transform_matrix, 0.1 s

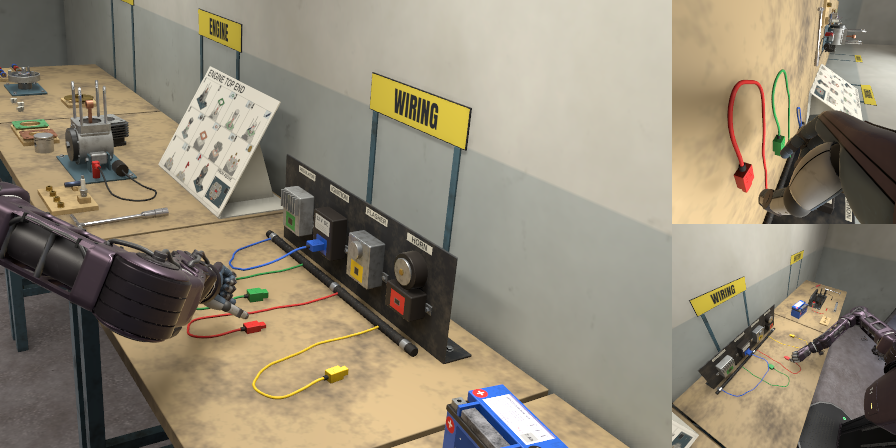R 475 -115 830, 77 0 -64, 1 100 0, 24, tips 13 14 105, 12 65 105, 5 36 62, -8 33 55, -18 33 50. Base. Camera 4 -1223 1468, 47 80 -37, 87 -49 6
matrix: -0.644 0.006 0.765 0.475 0.005 1.000 -0.004 -0.115 -0.765 0.001 -0.644 0.830; gripper: 0.024; thumb: 0.013 0.014 0.105; index: 0.012 0.065 0.105; middle: 0.005 0.036 0.062; ring: -0.008 0.033 0.055; little: -0.018 0.033 0.050
base: 0.000 0.000 0.000

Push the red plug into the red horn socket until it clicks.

matrix: -0.644 0.010 0.765 0.477 0.008 1.000 -0.007 -0.116 -0.765 0.002 -0.644 0.826; gripper: 0.023; thumb: 0.013 0.017 0.105; index: 0.012 0.063 0.105; middle: 0.005 0.037 0.062; ring: -0.008 0.034 0.054
